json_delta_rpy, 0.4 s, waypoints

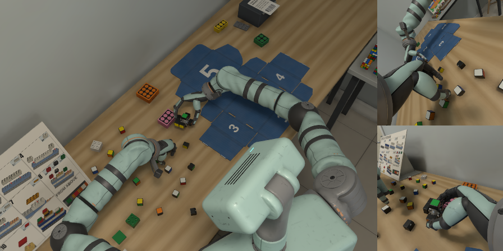R 613 -99 57, -43 58 -69, 81 59 -1, 50, tips 12 6 104, 20 68 105, 6 69 106. L 503 25 61, -1 -2 -100, -35 94 -1, 17, tips 12 -19 104, 12 -60 105, 6 -36 62. Base. Camera -49 246 1185, 47 -26 -84, -49 -87 -1

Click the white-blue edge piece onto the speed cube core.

{"right": {"position": {"x": 0.0, "y": 0.2, "z": 0.1}, "grip": 0.43, "thumb": {"thumb_x": 6.1, "thumb_y": 50.8, "thumb_z": -19.4}, "index": {"index_x": -2.4, "index_y": -26.9, "index_z": -7.0}, "middle": {"middle_x": -1.0, "middle_y": -25.4, "middle_z": -9.1}}, "left": {"position": {"x": -5.1, "y": 11.3, "z": -1.6}, "rotation": {"roll": -1.1, "pitch": 5.2, "yaw": 6.1}, "thumb": {"thumb_x": 0.2, "thumb_y": -0.1, "thumb_z": 0.0}, "index": {"index_x": 0.4, "index_y": 0.3, "index_z": 0.0}, "middle": {"middle_x": 0.0, "middle_y": -0.3, "middle_z": -0.5}}, "base": {"forward": 0.0, "left": -0.1, "turn_left": 0.0}}
